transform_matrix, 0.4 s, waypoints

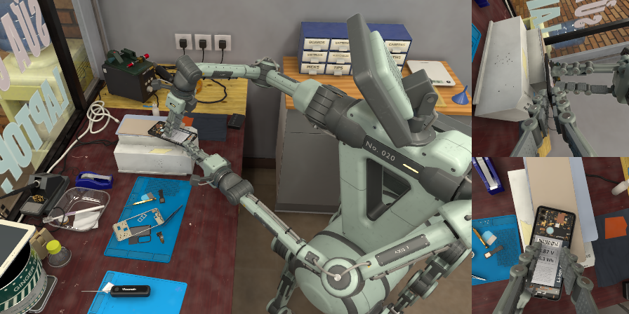R 313 -606 163, 12 -32 -94, -94 -35 0, 33. L 316 -520 137, -3 -100 -1, 0 -1 100, 6. Camera 790 231 910, -49 -55 -68, -75 66 0
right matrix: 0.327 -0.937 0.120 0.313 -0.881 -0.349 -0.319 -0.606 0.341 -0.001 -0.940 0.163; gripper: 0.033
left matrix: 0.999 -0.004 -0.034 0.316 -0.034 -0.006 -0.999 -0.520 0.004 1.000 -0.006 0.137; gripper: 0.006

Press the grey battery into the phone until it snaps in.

right matrix: 0.322 -0.937 0.134 0.315 -0.873 -0.349 -0.341 -0.607 0.366 -0.007 -0.931 0.166; gripper: 0.073
left matrix: 0.999 0.005 -0.035 0.316 -0.035 -0.002 -0.999 -0.521 -0.005 1.000 -0.001 0.139; gripper: 0.000
